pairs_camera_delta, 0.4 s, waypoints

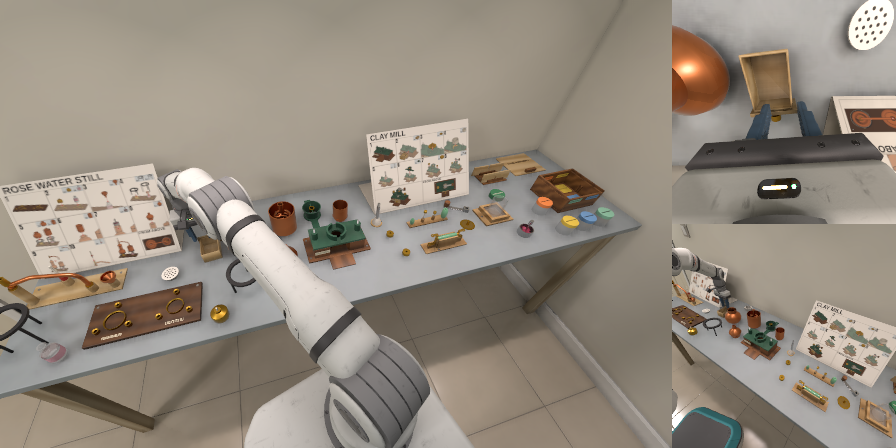R -456 40 975, 0 68 74, -94 26 -24, 38. Base. Camera 789, 0 -69 -73

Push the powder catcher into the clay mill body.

position x=+0 y=-33 z=-36 rotation rx=-0.9 ry=-0.4 rz=+0.3 grip=-1
